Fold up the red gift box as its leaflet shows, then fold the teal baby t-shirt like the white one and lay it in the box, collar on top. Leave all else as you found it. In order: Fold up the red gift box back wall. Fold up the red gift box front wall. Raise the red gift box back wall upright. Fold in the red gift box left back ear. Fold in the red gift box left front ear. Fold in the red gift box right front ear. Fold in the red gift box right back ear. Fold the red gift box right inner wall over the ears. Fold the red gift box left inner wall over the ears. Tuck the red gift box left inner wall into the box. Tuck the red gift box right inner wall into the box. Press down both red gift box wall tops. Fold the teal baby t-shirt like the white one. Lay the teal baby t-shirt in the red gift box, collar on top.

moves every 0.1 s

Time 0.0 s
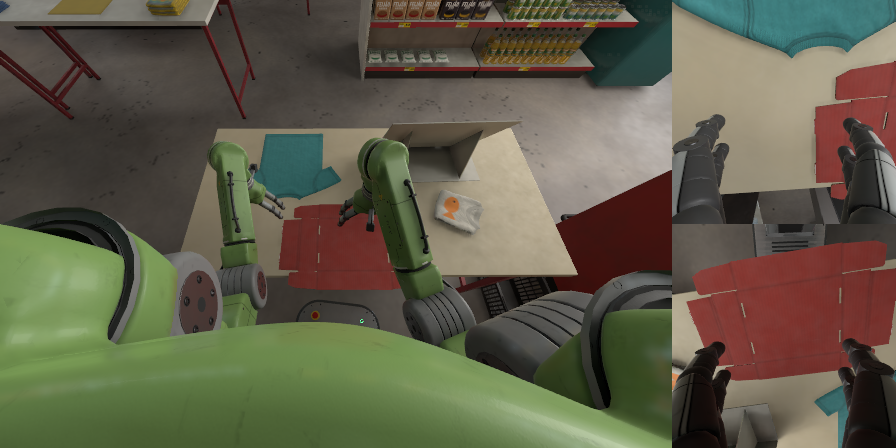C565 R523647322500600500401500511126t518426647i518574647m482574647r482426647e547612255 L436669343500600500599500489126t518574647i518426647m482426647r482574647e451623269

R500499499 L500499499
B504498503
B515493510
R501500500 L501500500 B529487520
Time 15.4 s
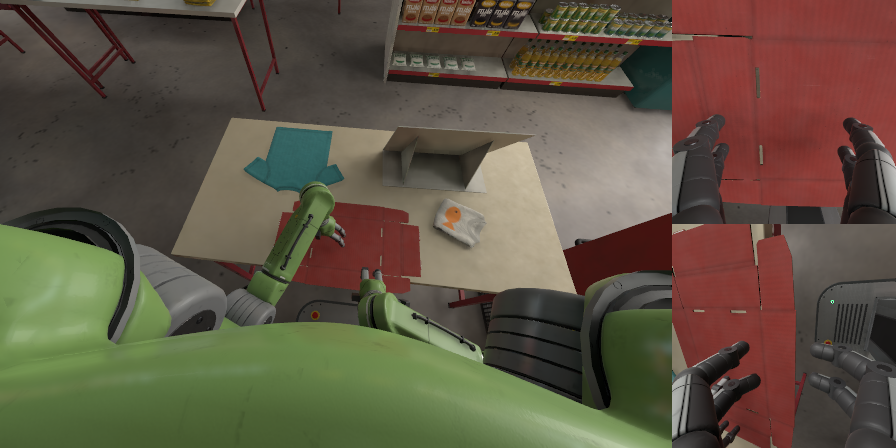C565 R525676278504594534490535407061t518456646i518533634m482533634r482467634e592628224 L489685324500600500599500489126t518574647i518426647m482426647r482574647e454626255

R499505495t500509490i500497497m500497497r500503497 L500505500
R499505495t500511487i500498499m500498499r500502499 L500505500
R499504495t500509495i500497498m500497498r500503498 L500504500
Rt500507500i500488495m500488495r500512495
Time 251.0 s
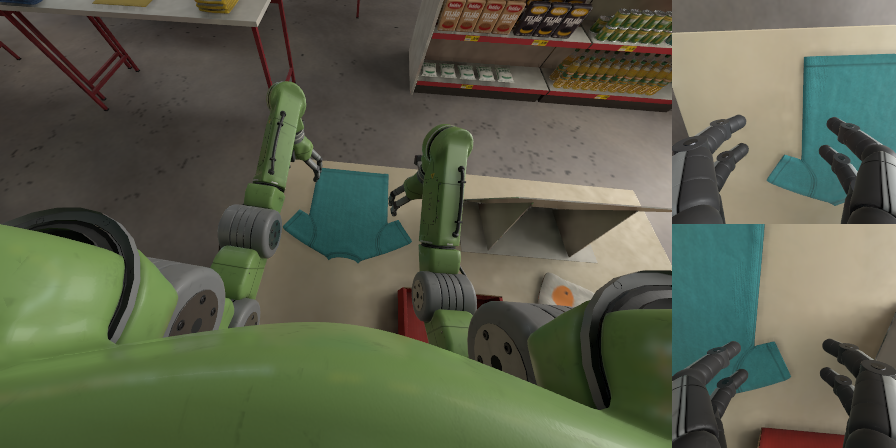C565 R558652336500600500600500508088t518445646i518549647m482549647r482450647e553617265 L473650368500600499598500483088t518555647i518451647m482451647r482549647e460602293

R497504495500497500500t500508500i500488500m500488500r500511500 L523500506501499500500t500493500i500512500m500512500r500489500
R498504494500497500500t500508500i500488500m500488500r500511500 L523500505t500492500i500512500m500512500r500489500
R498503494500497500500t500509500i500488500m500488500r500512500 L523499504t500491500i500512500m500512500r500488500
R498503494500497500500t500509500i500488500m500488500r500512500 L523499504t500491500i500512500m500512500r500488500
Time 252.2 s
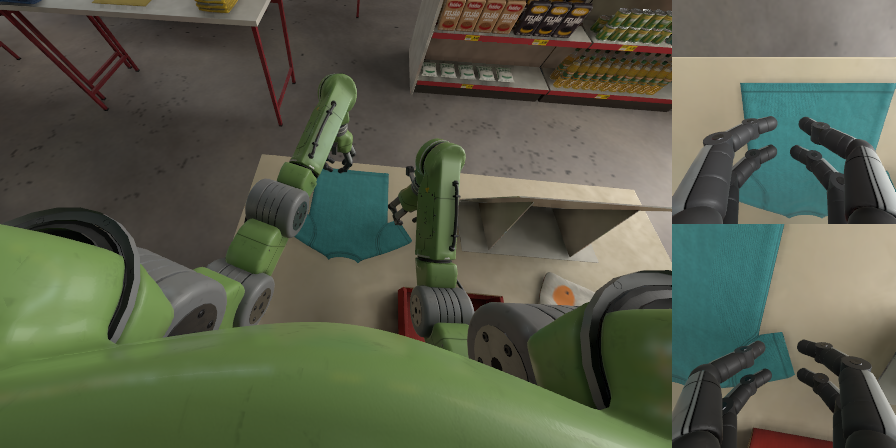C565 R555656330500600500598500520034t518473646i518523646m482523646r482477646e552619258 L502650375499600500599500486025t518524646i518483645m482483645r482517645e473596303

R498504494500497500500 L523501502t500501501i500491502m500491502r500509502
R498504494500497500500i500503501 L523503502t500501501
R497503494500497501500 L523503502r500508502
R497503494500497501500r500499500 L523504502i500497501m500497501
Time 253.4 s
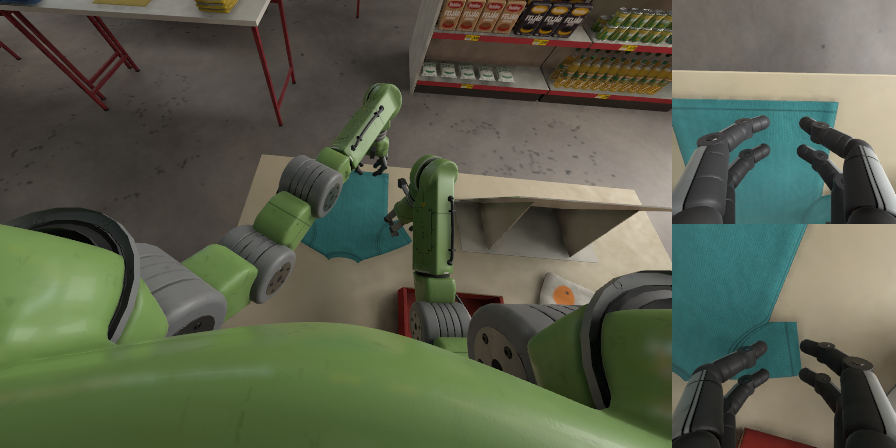C565 R553661324500600499594500533036t518474646i518526647m482525646r482474647e552621251 L530658378500600499599500488032t518524647i518476647m482476647r482524647e489591312

R497503495501497500500e500499498 L522509500e514500506
R497503495501497500500 L521509499
R497504494500497500500 L521509499
R497503494500497500500 L521508500
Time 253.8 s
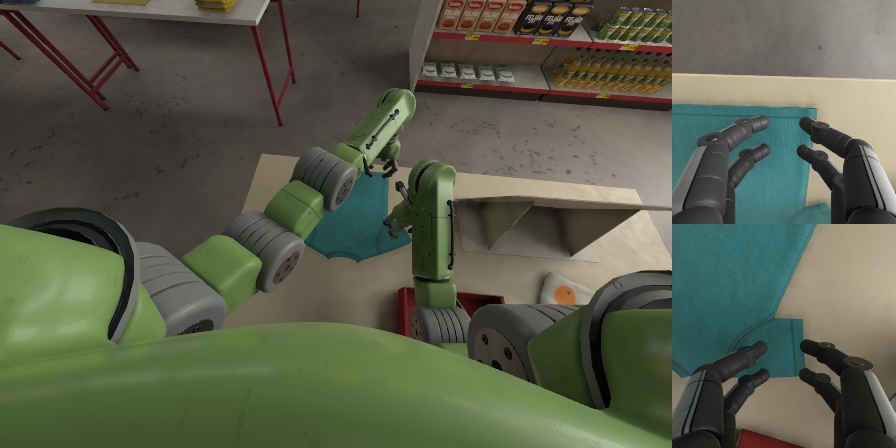C565 R552662323500600500593500537036t518474646i518526647m482525646r482474647e551621249 L539661378499600500599501488032t518524647i518476647m482476647r482524647e495588315

R498503495500498500500 L515508499
L508503499
L501500499
L499499499500499499500
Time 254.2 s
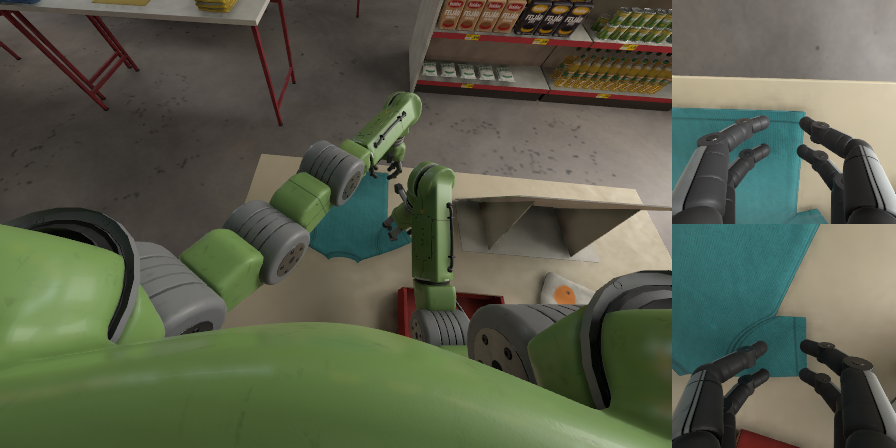C565 R551663322500600500593500538036t518474646i518526647m482525646r482474647e551621247 L542663378499600500599501488032t518524647i518476647m482476647r482524647e498586316

hold
L498499499
R499502499 L498501499
R498507499 L498507498
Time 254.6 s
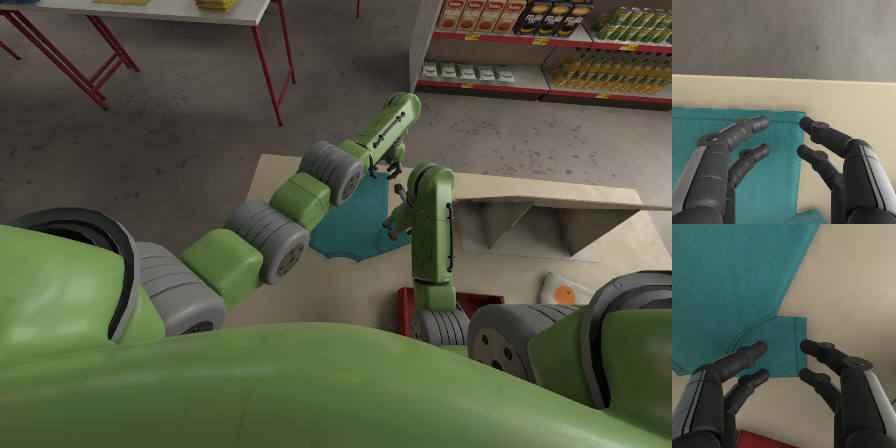C565 R551664322500600500593500538036t518474646i518526647m482525646r482474647e551622247 L542664378500600500599500489032t518524647i518476647m482476647r482524647e498586316

R498511499 L498511497
R498512499 L498513496
R498510499 L499510497
L499507497
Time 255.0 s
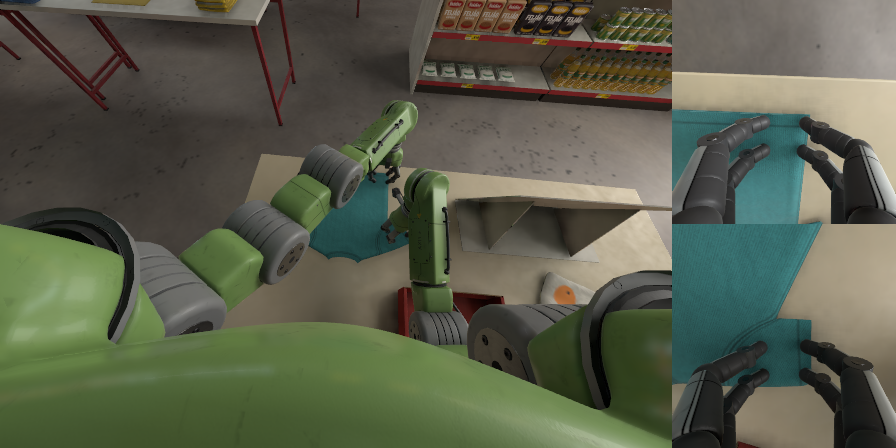C565 R551668322500600500593500538036t518474646i518526647m482525646r482474647e551624247 L542669377500600500599500489032t518524647i518476647m482476647r482524647e498588316

R499500499 L499502499
hold
R500501499
R500502500 L499502498
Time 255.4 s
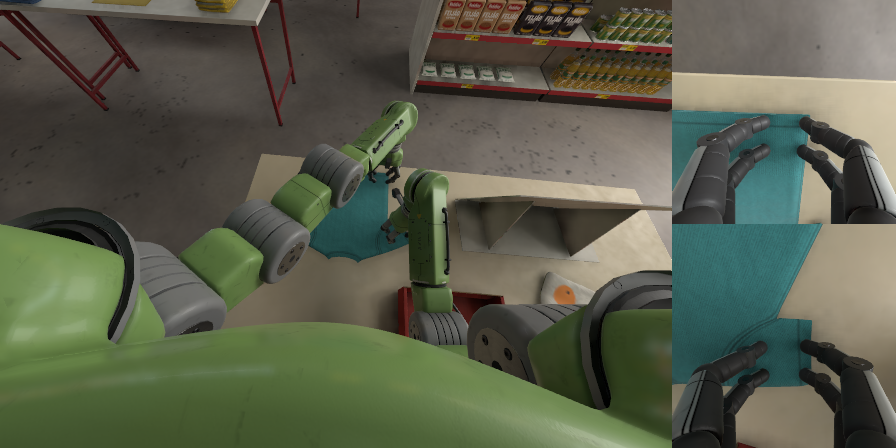C565 R551669322500600500593500538036t518474646i518526647m482525646r482474647e551624247 L542669378500600500599500489032t518524647i518476646m482476647r482524647e499588317

R499503500
R499503499 L499503498i500499500
R499503499
Rm500501501
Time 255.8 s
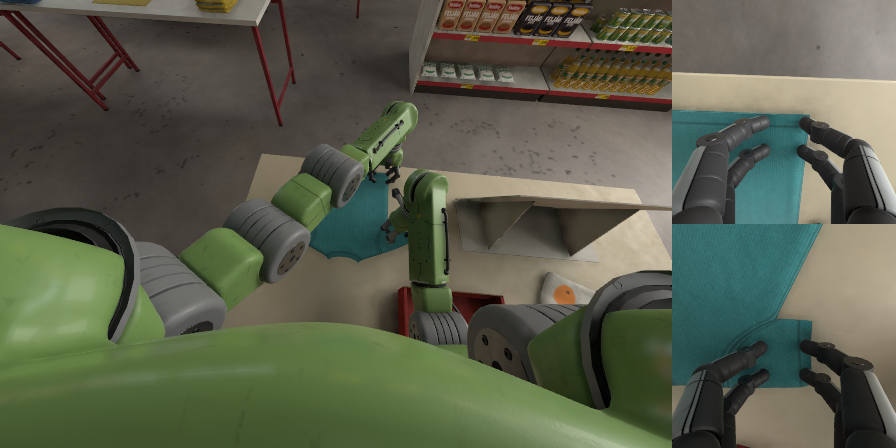C565 R551669322500600500593500538035t518474646i518526647m482525646r482474646e552625247 L542669378500600500599500489032t518524647i518476646m482476646r482524646e499588317

hold
Rt500499501 Lr500501500
Ri500501500r500499501
Rt500504500i500495500m500496500r500504500 L498503498t500495500i500504500m500505500r500496500
R498502498t500505500 L497503499
R497502498t500505500m500495500r500504500 L496503499t500495500r500496500
R497502498t500505500i500495500m500496500r500504500 L496503499t500495500i500504500m500504500r500496500
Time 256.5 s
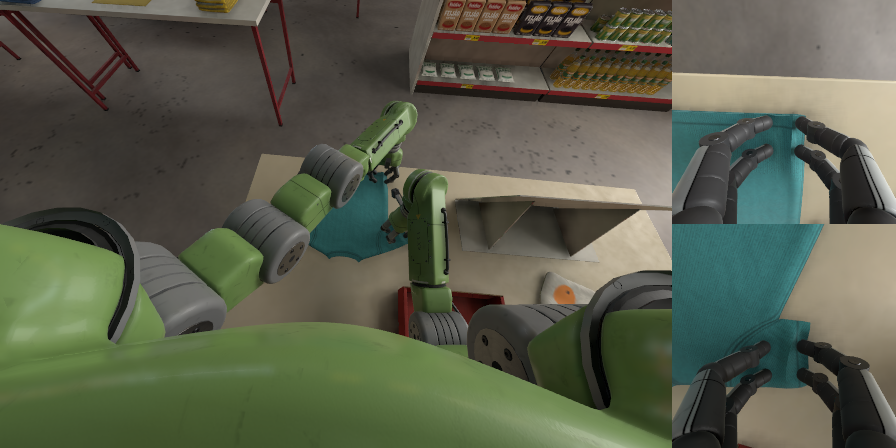C565 R551669322500600500593500538027t518479647i518522646m482522646r482478646e551625247 L542669378500600500599500489024t518519647i518480646m482480646r482520646e498588317

R497502498t500505500i500496500m500496500r500504500 L496502498t500495500m500504500r500496500
R497502498t500505500i500496500m500496500r500504500 L496503498t500495500i500503501m500504501r500496501
R497502498t500505500i500496500m500496500r500504500 L496503498t500495500i500503501m500504500r500496500
R497502498t500505500i500496500m500496500 L495503499t500495500i500503500m500504500r500495500
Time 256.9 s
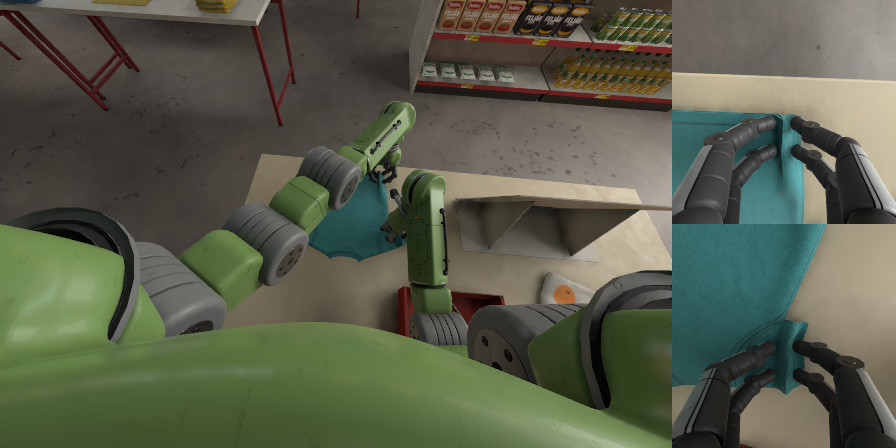C565 R550669322500600500592500538017t518485646i518517646m482517646r482482646e551625247 L541669378500600500599500489014t518513647i518484646m482485646r482516647e498589316

R497502498t500505500i500496500r500503500 L495503499t500495500i500504500m500504500r500495500
R497503498t500504501i500496501m500497501r500503501 Lt500495500i500504500m500504500r500495500
R497503498t500504501i500496501m500497501r500503501 L496503498t500495500i500503501m500504501r500496500
R497503497t500505500i500496500m500496501r500503501 L496503498t500495500i500504501m500504501r500495500
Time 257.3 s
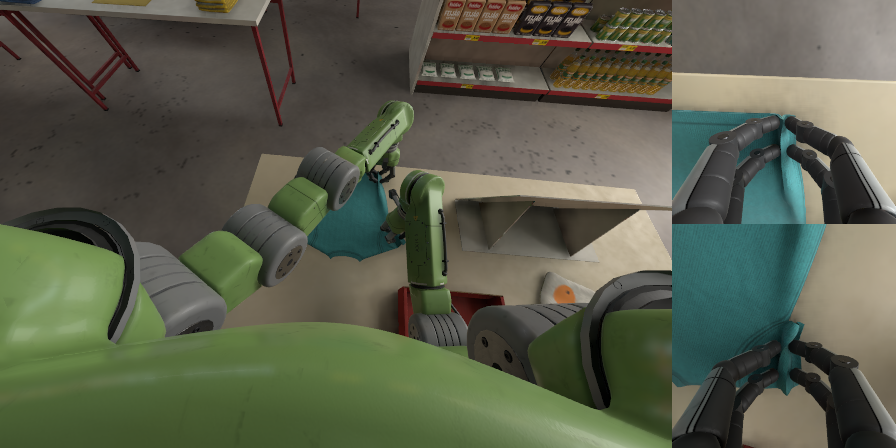C565 R549669321500600501593500538006t518490647i518512647m482513646r482486646e551625246 L540669378500600500599500489004t518507647i518488646m482489646r482511646e497590316

R497503497t500506500i500495500m500495500r500504500 Lt500495500i500504500m500504500r500495500
Rt500506500i500495500m500495500r500505500 Lt500494500i500505500m500505500r500495500
Rt500506499i500494499m500495500 Lt500499499i500506500m500506500r500494500
Rt500501499i500498499m500495500r500505500 Li500502499r500493499
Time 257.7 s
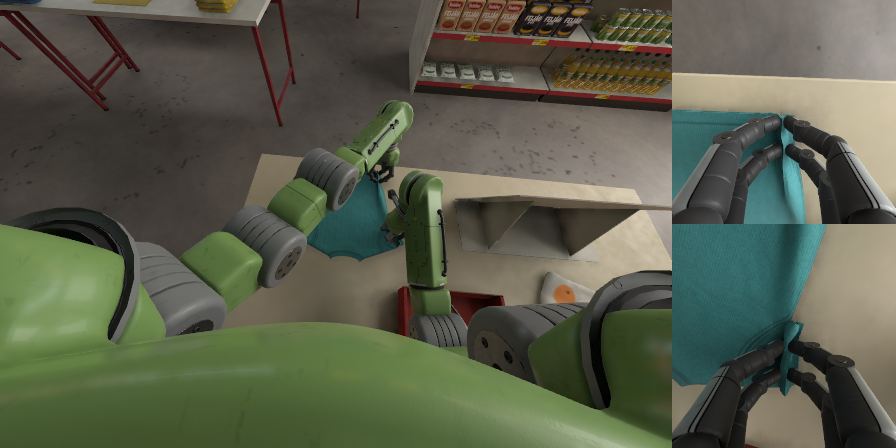C565 R548668321500600501593500538002t518494648i518512648m482509647r482490647e551625246 L540668379500600500599500489002t518506648i518488648m482491648r482509648e497590316

Rm500494500r500506500 Lt500497498i500503498m500503498r500496498
R499504499m500493499 Lt500488496i500512495m500512494r500487494
Rt500506498i500492497m500493497r500507497 Lt500482492i500521490m500521489r500478488
Rt500513494i500483492m500484491r500516491 L498504498t500479489i500527486m500527485r500472484
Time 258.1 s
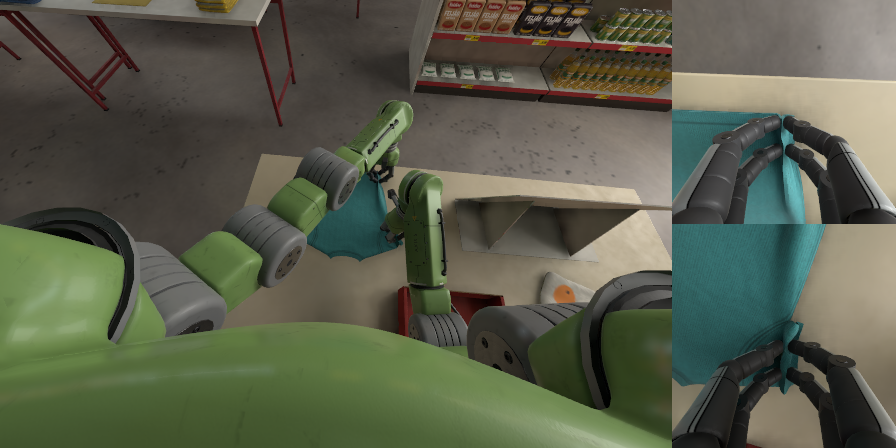C565 R548668321500600500593500538002t518493647i518512647m482508648r482490648e551625247 L540669378500600500599500489001t518505648i518488647m482491647r482508648e497590316

Rt500518491i500475487m500476486r500524486
Rt500519490i500473486m500474486r500526486
Rm500475486
R499500498 L498502498500500499500
